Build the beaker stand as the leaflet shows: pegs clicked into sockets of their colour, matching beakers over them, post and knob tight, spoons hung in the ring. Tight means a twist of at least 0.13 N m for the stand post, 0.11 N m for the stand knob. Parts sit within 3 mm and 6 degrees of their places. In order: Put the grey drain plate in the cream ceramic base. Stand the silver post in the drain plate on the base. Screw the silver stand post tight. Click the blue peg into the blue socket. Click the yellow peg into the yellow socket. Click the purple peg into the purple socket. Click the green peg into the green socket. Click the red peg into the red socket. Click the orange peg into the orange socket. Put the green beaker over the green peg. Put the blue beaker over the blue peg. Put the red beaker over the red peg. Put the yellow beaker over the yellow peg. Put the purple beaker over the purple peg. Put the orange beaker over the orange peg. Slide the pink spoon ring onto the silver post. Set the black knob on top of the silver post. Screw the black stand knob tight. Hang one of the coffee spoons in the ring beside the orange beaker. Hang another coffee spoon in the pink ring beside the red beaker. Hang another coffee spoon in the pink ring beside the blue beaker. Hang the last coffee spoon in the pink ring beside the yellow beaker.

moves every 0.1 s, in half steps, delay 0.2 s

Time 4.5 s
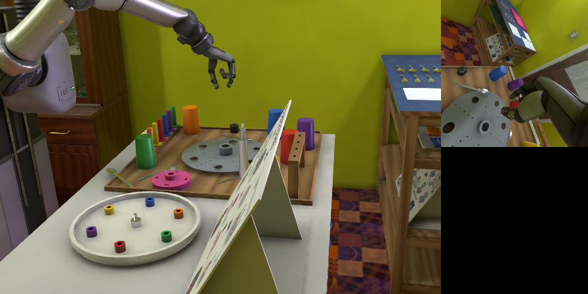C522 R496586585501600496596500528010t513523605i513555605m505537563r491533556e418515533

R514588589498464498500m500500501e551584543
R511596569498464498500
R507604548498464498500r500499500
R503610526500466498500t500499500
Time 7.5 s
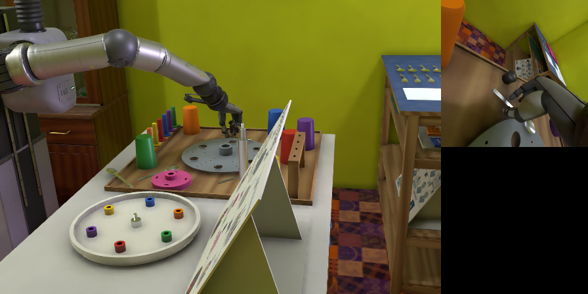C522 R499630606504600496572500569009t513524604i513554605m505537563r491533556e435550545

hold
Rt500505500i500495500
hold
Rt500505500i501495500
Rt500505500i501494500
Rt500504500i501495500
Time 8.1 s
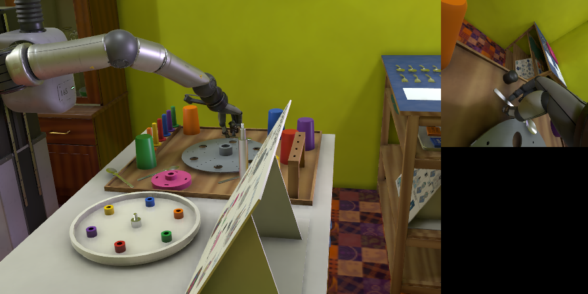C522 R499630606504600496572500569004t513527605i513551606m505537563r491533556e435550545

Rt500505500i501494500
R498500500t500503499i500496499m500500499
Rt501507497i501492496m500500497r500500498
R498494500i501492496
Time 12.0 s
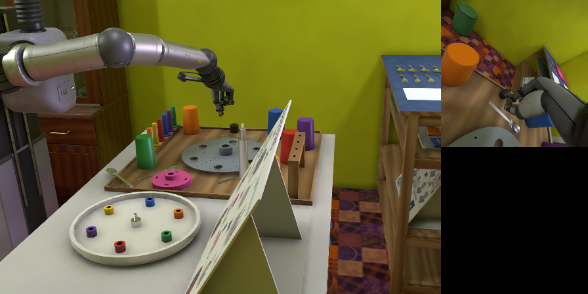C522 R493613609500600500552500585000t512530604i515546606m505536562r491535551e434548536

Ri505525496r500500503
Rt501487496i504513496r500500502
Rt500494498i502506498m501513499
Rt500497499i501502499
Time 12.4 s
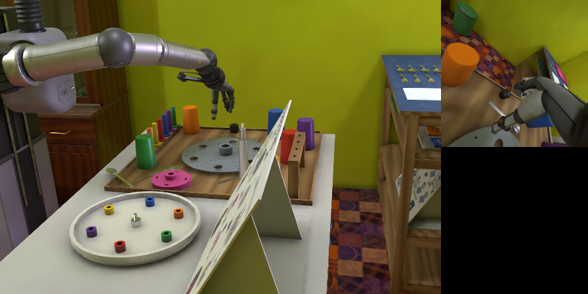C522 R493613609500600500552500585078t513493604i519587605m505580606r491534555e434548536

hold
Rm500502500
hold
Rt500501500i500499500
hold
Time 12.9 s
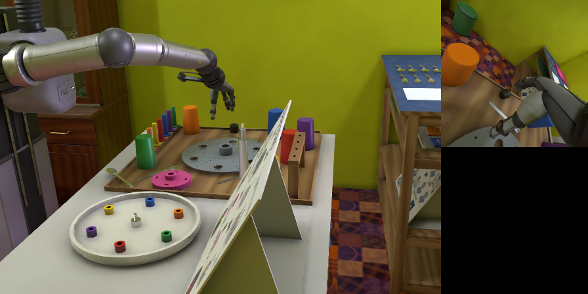C522 R493613609500600500552500585080t513489603i520589604m506589605r491534555e434548536

Ri500499501
Ri500498501
Ri500499501
Ri499500500
Ri500501500
hold
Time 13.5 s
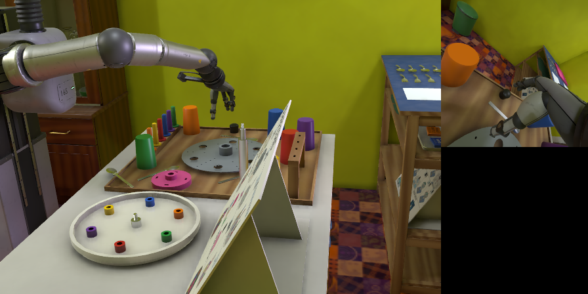C522 R493613609500600500552500585080t513490603i520588605m506589605r491534555e434548536

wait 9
R497500494500506500500t500511502i500494501m500494500
R499500486500512500500i500488501m500488500
R501502474500522500500t500510501i500487500m500488500
R502502462500532500500t500506500i500496500m500494500
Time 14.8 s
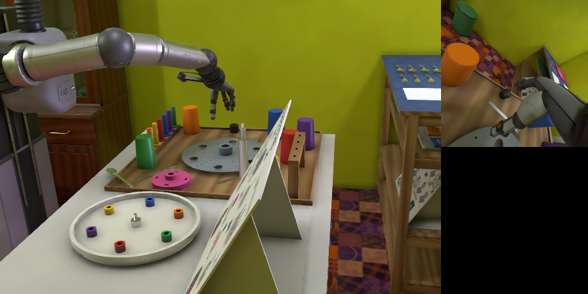C522 R493613608500600500552500585080t513491603i520587605m506589605r491534555e434548536

R503504451500540500500t500504500i500497500m500495500e485448490
R502504447500546500500t500505500i500498500m500497500e482440498
R502504445500548500500t500502500i500497500e479436510
R502504445500548500500t500505500i500499500e476432525
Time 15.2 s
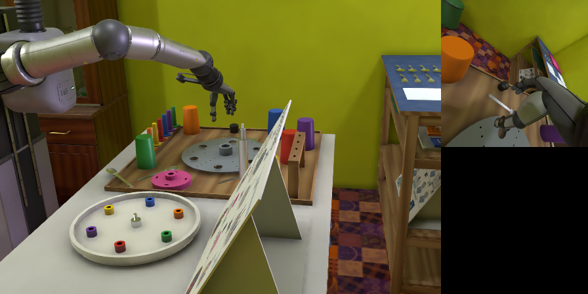C522 R493613603500600500566500575063t513502604i520577606m505578605r491534555e432542534

R502504443500548500500t500499500e474432539
R502504443500548500500t500499500e473436551
R504504443500550498500e472444561
R504504443500550500500e473452569
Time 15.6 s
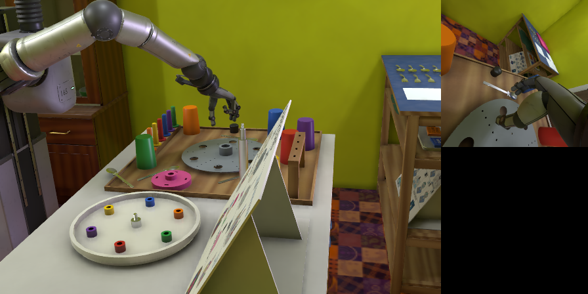C522 R494614593500600500584500555056t513506604i520575606m505575605r491534555e429531537

R504504443500550500500e475464569
R504504443500550500500e480474554
R504504443498548498500e487486530
R502504443498548498500e494494505
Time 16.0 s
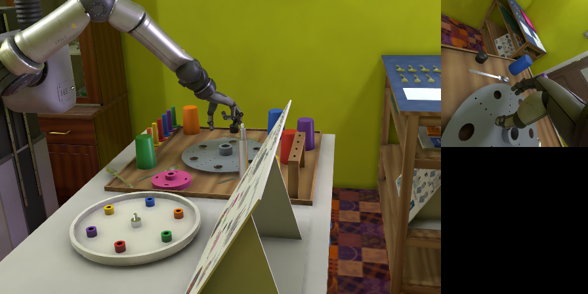C522 R494615584500600500596500529058t513504604i520575606m505575605r491534555e424522547

R504504445500546500500e501500488
R503504449500544500500e506504477
R502504460500536500500e506504477
R501502472500526500500e506506479
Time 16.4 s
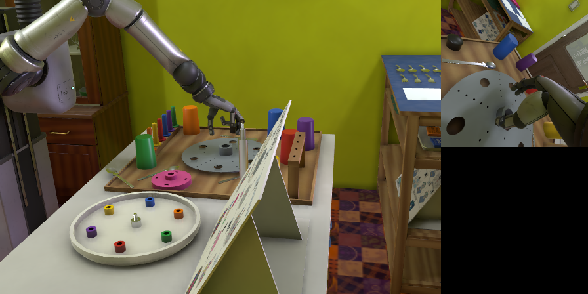C522 R495616574500600500600500502058t513504604i520575606m505575605r491534555e423521550

R500500486e503504488
R499500494500506500500e501502494
Re500500498
hold
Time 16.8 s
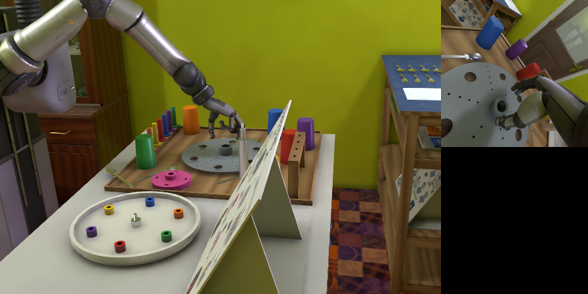C522 R495617568500600500599500485058t513504604i520575606m505575605r491534555e423522547

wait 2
R498508502
R498516502
R498532502e514520499
R498540500e519530490
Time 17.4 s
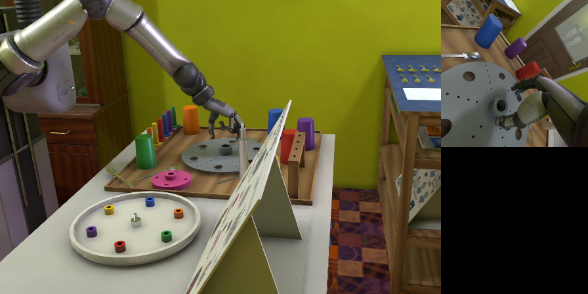C522 R495617568500600500599500484058t513504604i520575606m505575605r491534555e424522547

R500540500e519530488
R500532500e513524495
R500520500
R498508500
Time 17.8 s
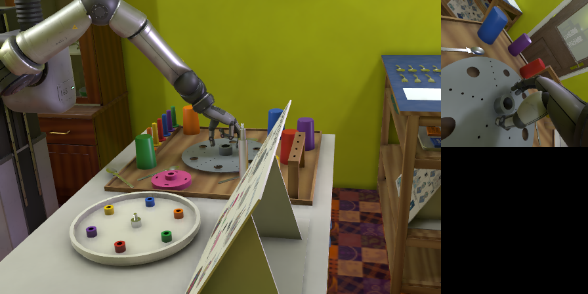C522 R495623568500600500599500484058t513504604i520575606m505575605r491534555e426526546

hold
hold
hold
Rt500505500i500497500m500496500
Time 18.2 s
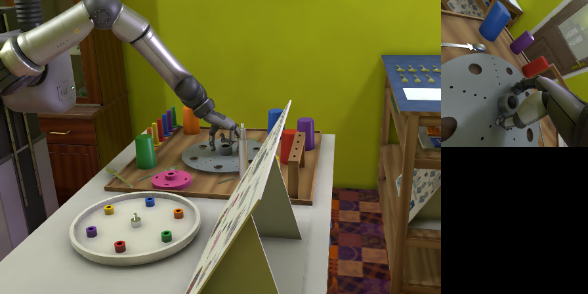C522 R495626568500600500599500484058t513504604i520575606m505575605r491534555e427528546

Ri500496500m500495500
Rt500505500i500496500m500495500
Rt500505500i500496500m500495500
Rt500505500i500496500m500495500
Ri500495500m500495500
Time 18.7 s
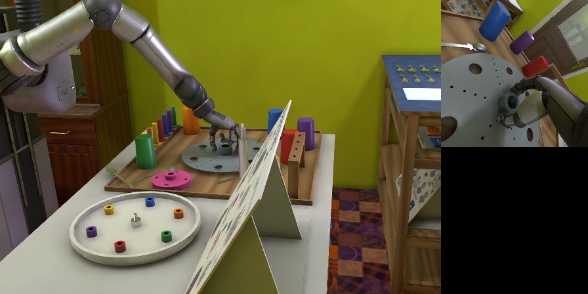C522 R495626568500600500599500484049t513509604i520571606m505570605r491534555e427528546

Rt500504500i500495500m500495500
Rt500504500i500495500m500495500
Rt500504500i500495500m500495500
Rt500504500i500494500m500495500
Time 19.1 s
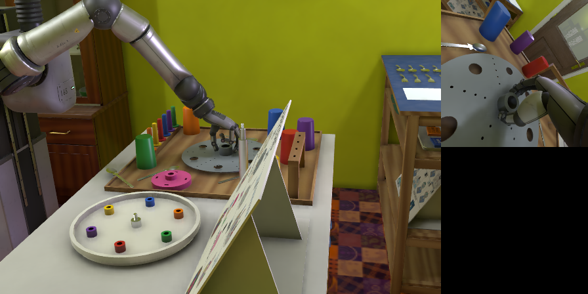C522 R495626568500600500599500484039t513513604i520565606m505564605r491534555e427528546

Rt500499500i500494500m500495500
Ri500494500m500500499
Rt500506499i500498499m500498499
Rt501517497i499496498m500495498r500500498
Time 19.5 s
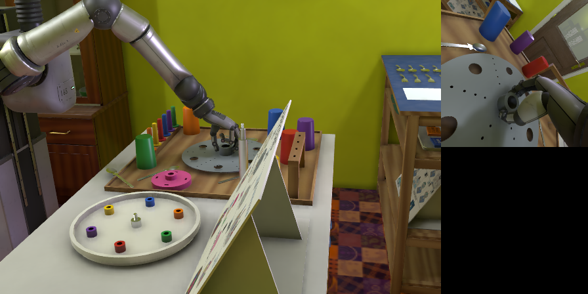C522 R495626568500600500599500484033t513514605i520560606m505560606r491534555e427528546

Rt502524495i499493498m500491498
Rt501517497i499493499m500493498r500500498
R498496502i499491498m500491497r500500498
R496484500500502500500t501516496r500500498
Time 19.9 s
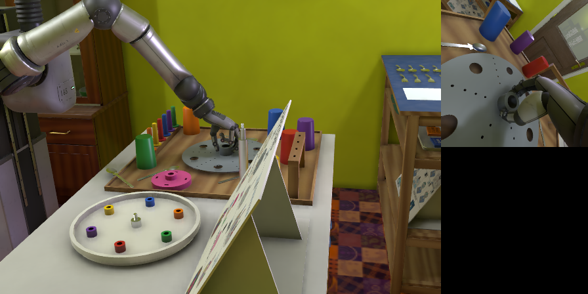C522 R495626568500600500599500484030t513518604i520560605m505560605r491534554e427528546

R490468499500504500500i499490498r500500498
R475438495500510498500t502517496m499491497r500500498
R459414488500516498500t502518495r500500498
R440396484500522500500t502519495m499490497r500500498
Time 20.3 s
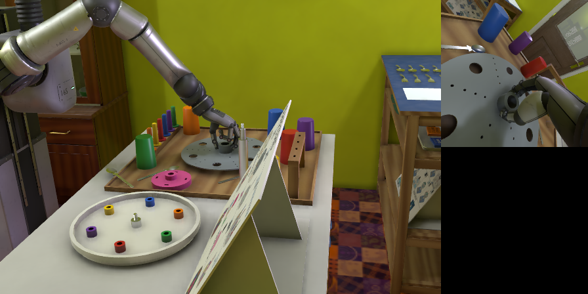C522 R494623568500600500598500482030t513517604i520560605m506560605r491534551e426526546

R428388482500524500500t502522494i498489497m500489497r500501498e425412474
R421384480500526500500i498488497r500501498e416416469
R419388477500528500500m500489496r500501498
R420402464500528502500
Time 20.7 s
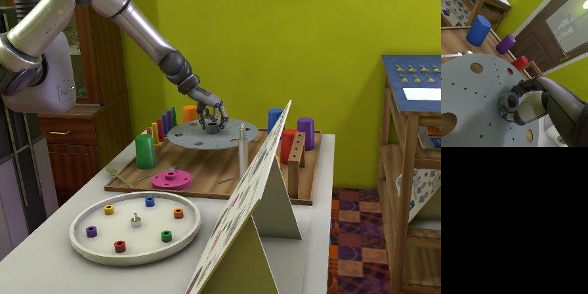C522 R485606565501600500596499471029t513517604i520560606m505559605r491535549e417513544

R424420448500528502500
R429446423500528502500
R433470401500528502500e430470451
R433488386498528502500e436478447
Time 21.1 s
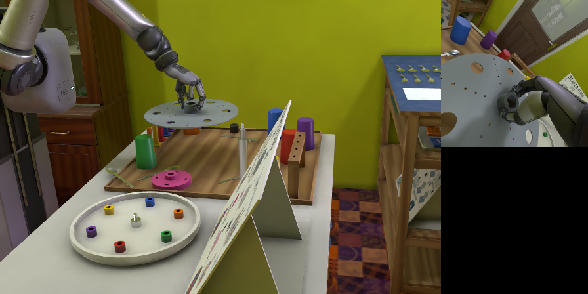C522 R472591559501600500590500456029t513517605i520559605m505559605r491535547e402501538

R437496380498528500500e440484446
R443504377500530500500
R449512377500530500500
R458524374500528500500
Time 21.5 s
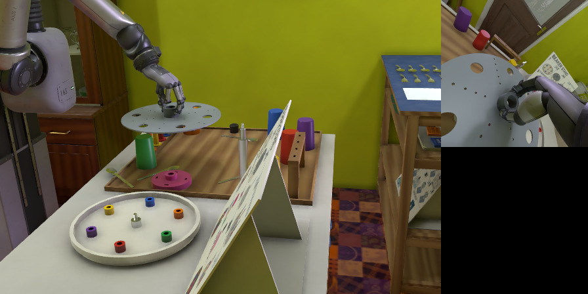C522 R461589540500600500581500442029t513517605i520559605m505559605r491535547e390496530

R468534373498528500500e490510461
R476542374498528500500e503516457
R478548374498528502500
R480548373498528500500
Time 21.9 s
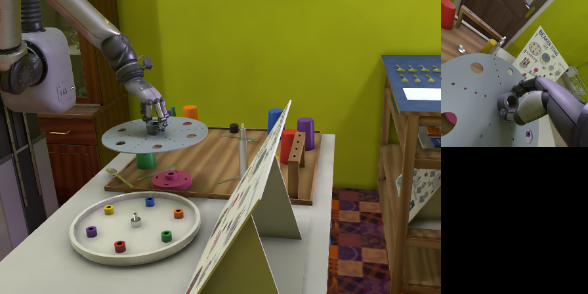C522 R454593518501600501570500429029t513517605i520559605m505559605r491535547e385496523

R482548373500528500500
R482546373498528500500
R481548375500528500500e518538444
R482554389498528500500e522542445
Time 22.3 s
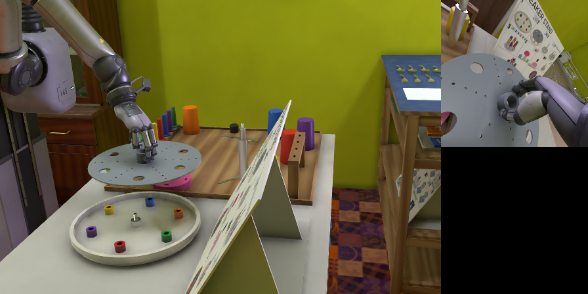C522 R451601497500600501558500419029t513517605i520559605m505559605r491535547e387500515

R486558407498526500500t500522493r500501499
R491554439498520500500
R494544466498516500500
R497528488
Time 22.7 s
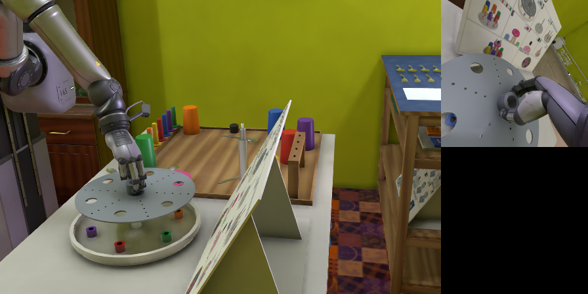C522 R448611478500600501545500410029t513517604i520559605m505559605r491536547e391507506

hold
hold
hold
hold
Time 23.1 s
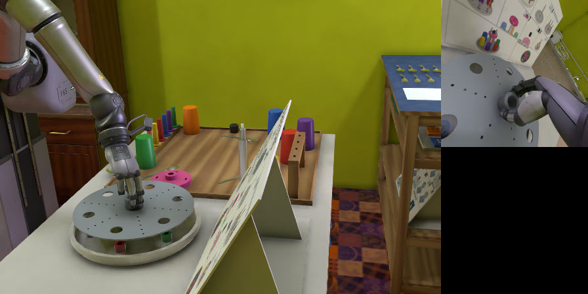C522 R448616475500600500540500408029t512517604i520559605m505559605r491536546e394511503

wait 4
R500502504500498500500
R500508504500496500500
R500518502
R498524502500496500500
R498524502t502522494
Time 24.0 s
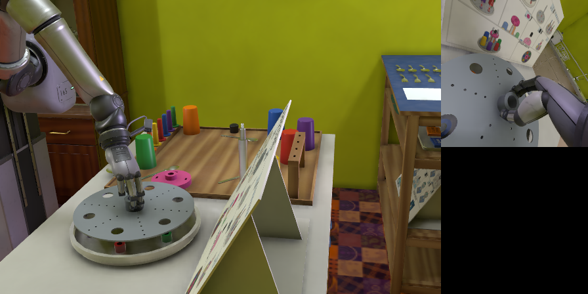C522 R448617476500600500541500409029t512517604i520559605m505559605r491536546e394512503

R498520502
hold
hold
hold
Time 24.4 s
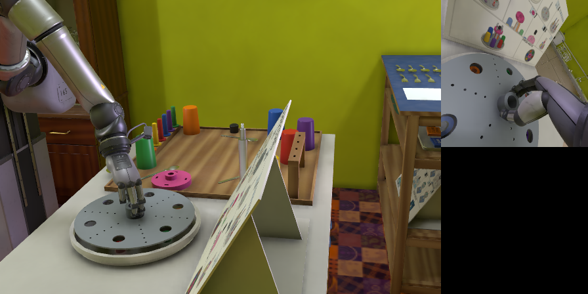C522 R448621476500600500542500409029t513517604i520559605m505559605r491536546e396514501

R500498502
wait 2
R500498502
R500500502
R500502502500498500500
R498502502
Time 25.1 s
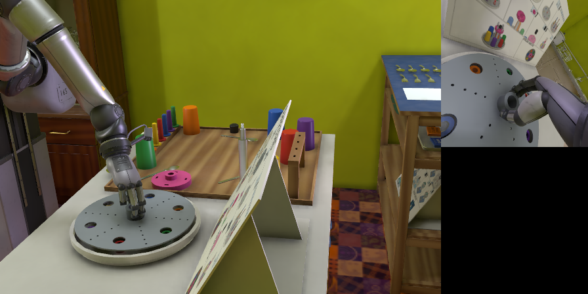C522 R448622476500600500542500409029t513517604i520559605m505559605r491536546e396515500

R498504502
R498508502
R500512502
R500512502
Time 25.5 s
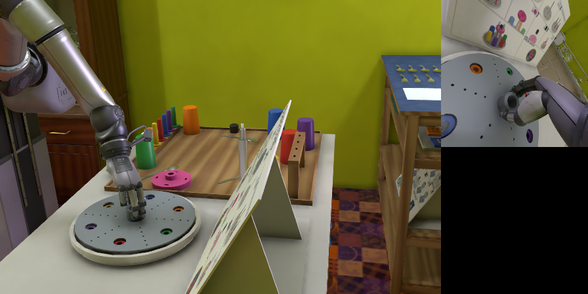C522 R448622476500600500543500410029t513517604i520559605m505559605r491536546e396516500

R500508502
hold
R498500502
hold
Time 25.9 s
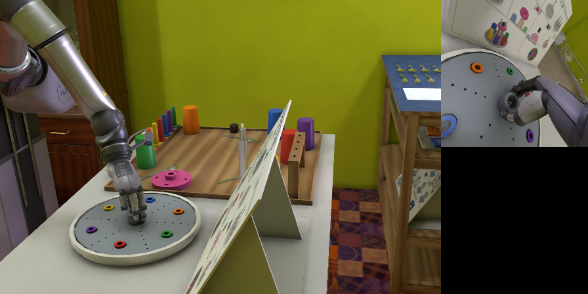C522 R448625476500600500543500410029t513517604i520559605m505559605r491536546e397517499

hold
R498498502
R496496502
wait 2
R500498502
R500500502
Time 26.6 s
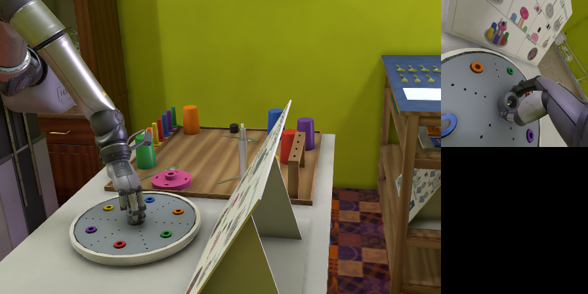C522 R447625476500600500543500410029t513517604i520559605m505559605r491536546e397517499

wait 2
Rt502517496i499491498m500492497
Rt501506499i499497499m500497499
Rt500499500i500501500m500501500
Rt500498500i500502500m500502500
Rt500497500i500503500m500503500
Rt500496500i500504500m500504500
Rt500491500i500510500m500510500r500499504
Rt500493500r500497505
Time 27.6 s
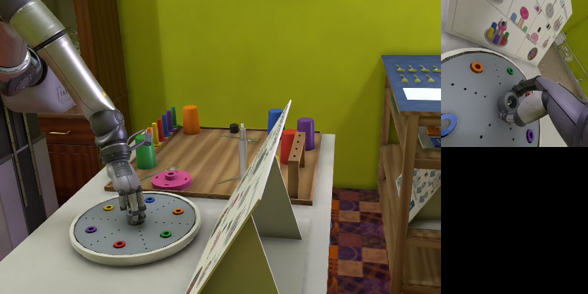C522 R447625476500600500543500410034t513514604i520561605m505561605r491536546e397517499

Rt500496500r500498506
Rr500499505
Rr500500504
hold
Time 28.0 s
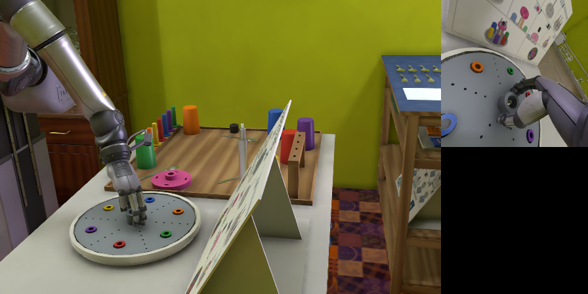C522 R447625476500600500543500410050t513507604i520571606m505570605r491534551e397517498

R500498502
R509492509500498500500r500500501
R522484518500494500500
R544468534500488500500
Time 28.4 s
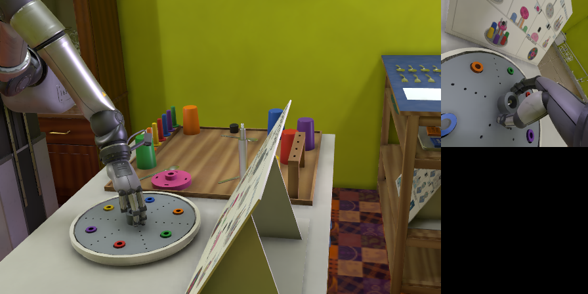C522 R447625476500600500543500410051t513507604i520571605m505571605r491534555e397517498

R563454547498480500500
R579442560498476500500
R588436567500472500500
R590432569500472500500
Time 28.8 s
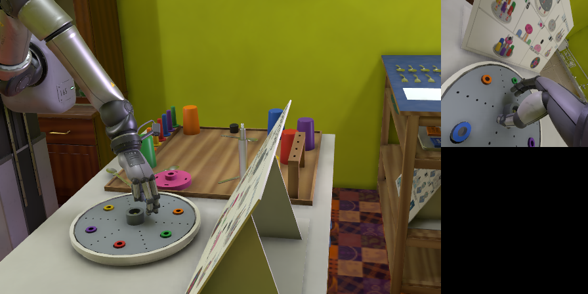C522 R455620481500600500550500413051t513507604i520571605m505571605r491534555e399515503

R592432571500472500500
R592432571500472500500
R592432571500472500500
R592432571500470500500e513508507
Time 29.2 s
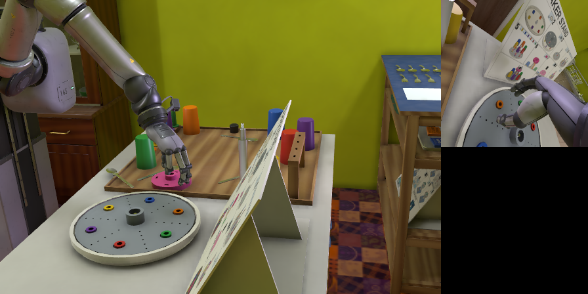C522 R471609492499600499563500422051t513507604i520571605m505571605r491534555e403511511

R592432571500470500500e516514500
R592432571502470498500
R592432571502472498500
R588436567500472500500
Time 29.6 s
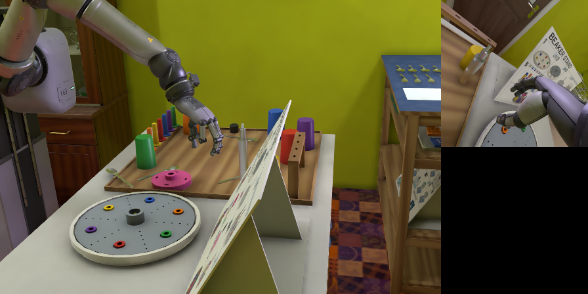C522 R487597503499600499575500434051t513507604i520571605m505571605r491534555e405512514

R581440564500474500500
R564452549500480500500
R546464535500486498500
R524480522500492498500
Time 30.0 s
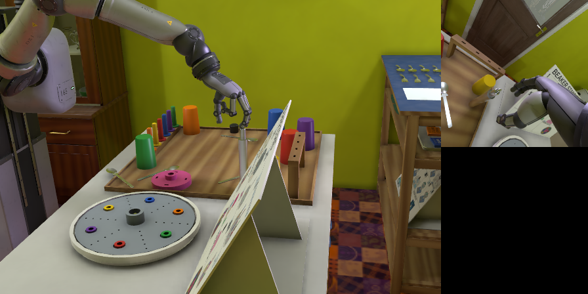C522 R501587514499600500584500447051t513507604i520571605m505571605r491534555e411515515

hold
hold
hold
R498498502500500500500
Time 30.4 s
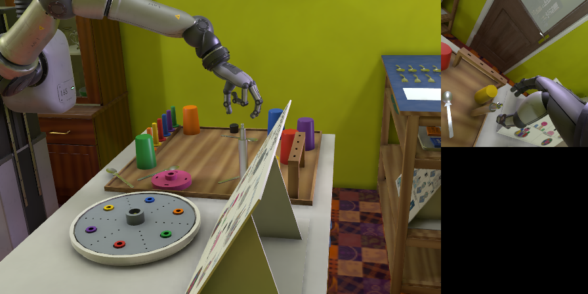C522 R506584517500600500587500451051t513507604i520571605m505571605r491534555e414518517

hold
R498502502t500506500i500496500m500495500
R500512500
R500530500t500505500i500495500
R500550502t500503500i500499500m500499500e514518497
R498566502t500510499i499495499m500496499r500500498
R498574502t500504500i500497500m500498500r501500500
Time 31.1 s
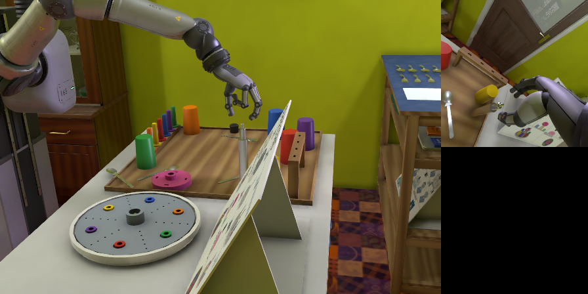C522 R506586517500600500587500451042t513512604i520568605m505567605r491534555e414518517

R496570502t500499500i500499500m501500500
R498554502r500500501
R498534502
R498516502
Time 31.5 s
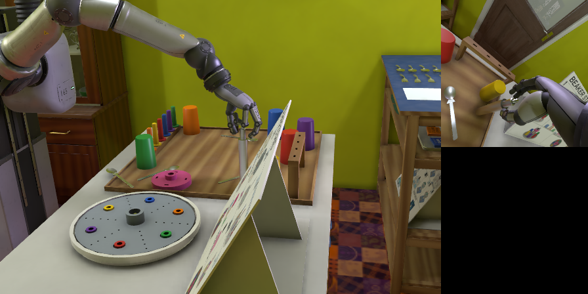C522 R506598517500600500587500451034t513517604i520564605m505564605r492534555e418522517

Rt500499500
hold
hold
Rt500504500i500496500m500496500
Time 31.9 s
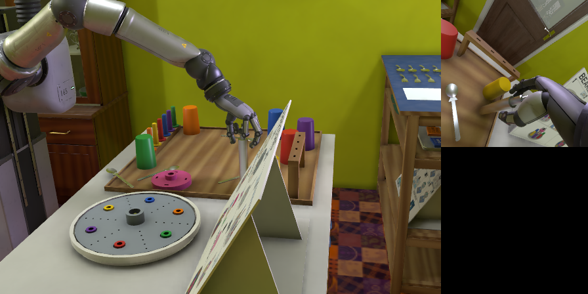C522 R506602517500600500587500451039t513514604i520565605m506566605r492534555e419523518

Rt500505500i500495500
Ri500495500m500496500
Rt500504500i500495500m500496500
Rt500504500i500495500m500496500
Ri500495500m500496500
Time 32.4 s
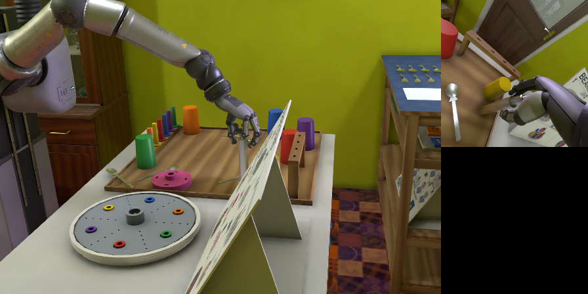C522 R506602517500600500587500451031t513518604i520560605m506562605r492534555e419523518

Rt500504500i500495500m500496500
Rt500504500i500495500m500496500
Rt500504500i500495500m500496500
Rt500504500i500494500m500496500
